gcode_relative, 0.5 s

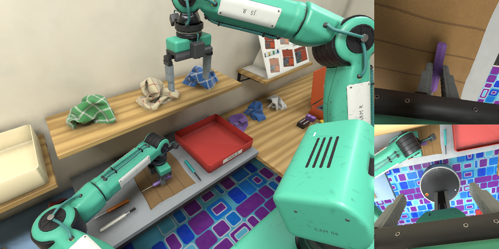R 500 -39 1346, 0 0 -100, 0 -100 0, 110. L 580 50 877, -2 0 -100, -100 2 2, 15. Base. Camera 65 281 1605, 64 -46 -61, -59 -81 -1

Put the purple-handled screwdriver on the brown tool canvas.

T1 G91 G1 X0.1 Y-0.3 Z-0.1
T2 G91 G1 X35.5 Y-33.0 Z-14.6 A0.0 B0.0 C0.0 S6.9
